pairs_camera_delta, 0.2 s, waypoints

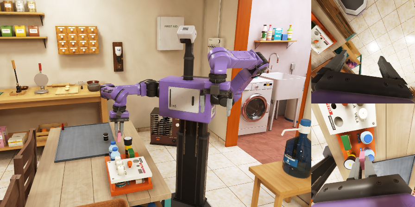R -195 158 1250, -6 97 25, -95 2 -31, 15. L 243 30 961, 0 96 29, 90 12 -42, 94. Base. Camera 1534, 0 -96 -29

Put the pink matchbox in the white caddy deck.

R: position x=+37 y=+17 z=-57 rotation rx=-1.3 ry=-0.3 rz=+1.1 grip=-2 | L: position x=+0 y=+0 z=+0 rotation rx=+0.1 ry=+0.0 rz=+0.0 | base forward=+0 left=+0 turn_left=+0.0
